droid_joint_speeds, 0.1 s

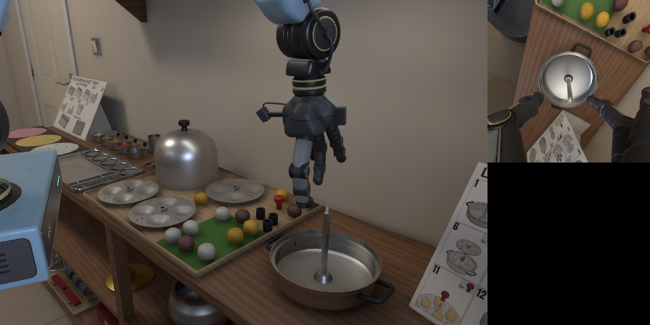R joints 14 24 16 119 -13 35 -31, 633 -5 1039, 7 -2 -100, 73 68 4, 79, tips 0 -58 176, 30 125 157, 0 44 178, -30 125 157. Torso joints 566. Camera 260 -597 1328, 34 88 -34, 93 -37 -1

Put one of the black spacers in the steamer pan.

[-0.57, 0.15, -0.28, -0.03, -0.05, -0.16, 1.05, 0.60, 0.000, 0.026, 0.000, 0.000, 0.000, 0.000, 0.000, -0.033, 0.000, 0.000, 0.000, 0.000, 0.000]
